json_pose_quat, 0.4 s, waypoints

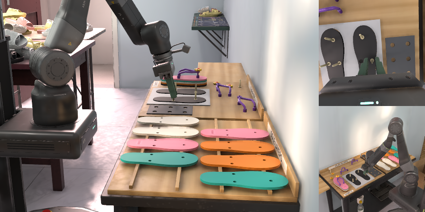R 441 162 45, 27 0 -96, 0 -100 0, 20. Base. Camera 531 -1320 459, -9 95 -30, 100 9 -1
{"arm": {"position": [0.441, 0.162, 0.045], "rotation": [0.002, 0.990, 0.000, 0.139], "gripper": 0.020}, "base": [0.000, 0.000, 0.000]}

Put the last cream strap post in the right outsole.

{"arm": {"position": [0.441, 0.163, 0.059]}}
